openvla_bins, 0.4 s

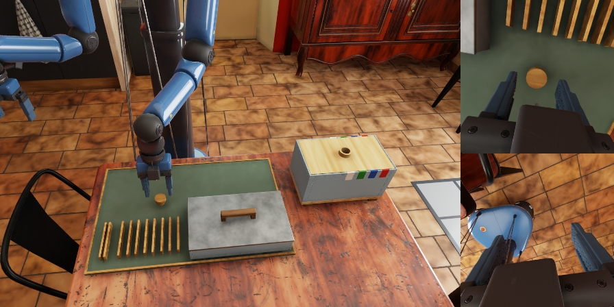R -681 -122 1009, -2 71 71, -100 -7 4, 94. L -219 114 975, 0 82 57, -99 7 -10, 58. Base. Camera 843, 2 -71 -70

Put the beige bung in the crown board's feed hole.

128 128 128 128 128 128 255 128 131 130 128 128 128 156 128 128 128
